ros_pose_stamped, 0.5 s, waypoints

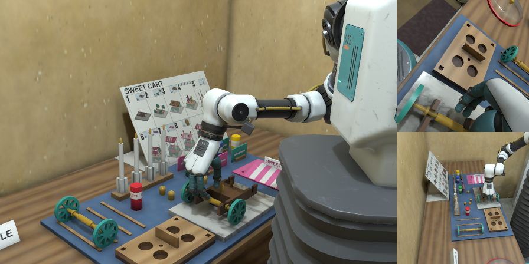R 267 -325 101, -22 -25 -94, 66 67 -34, 28, tips 15 25 124, 24 68 126, 7 69 125, -10 40 66, -22 39 60. Base. Camera 298 663 617, 1 -94 -34, -100 -2 3
pose: {position: {x: 0.2670, y: -0.3253, z: 0.1009}, orientation: {x: -0.373, y: -0.912, z: 0.161, w: 0.057}}
gripper: {position: 0.0282}
thumb: {thumb_x: 0.0153, thumb_y: 0.0254, thumb_z: 0.1243}
index: {index_x: 0.0240, index_y: 0.0684, index_z: 0.1256}
middle: {middle_x: 0.0067, middle_y: 0.0688, middle_z: 0.1254}
ring: {ring_x: -0.0100, ring_y: 0.0404, ring_z: 0.0655}
little: {little_x: -0.0216, little_y: 0.0391, little_z: 0.0595}
base: {forward: 0.0000, left: 0.0000, turn_left: 0.000}

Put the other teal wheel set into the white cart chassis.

pose: {position: {x: 0.3322, y: -0.3029, z: 0.1102}, orientation: {x: -0.624, y: -0.762, z: 0.128, w: 0.118}}
gripper: {position: 0.0344}
thumb: {thumb_x: 0.0153, thumb_y: 0.0221, thumb_z: 0.1243}
index: {index_x: 0.0233, index_y: 0.0715, index_z: 0.1256}
middle: {middle_x: 0.0067, middle_y: 0.0718, middle_z: 0.1254}
ring: {ring_x: -0.0101, ring_y: 0.0402, ring_z: 0.0660}
little: {little_x: -0.0214, little_y: 0.0391, little_z: 0.0599}
